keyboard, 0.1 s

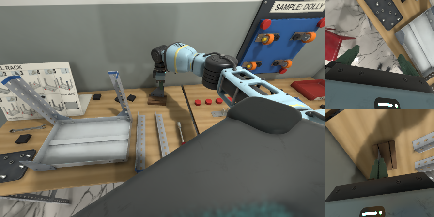R -8 476 591, 1 100 -1, -7 -1 -100, 2. L -536 333 -11, -25 94 24, 69 -1 73, 110. Base. Head -32 49. Camera 575, 0 75 66, 100 0 0

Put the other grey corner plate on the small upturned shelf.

R> r13 s3 x2
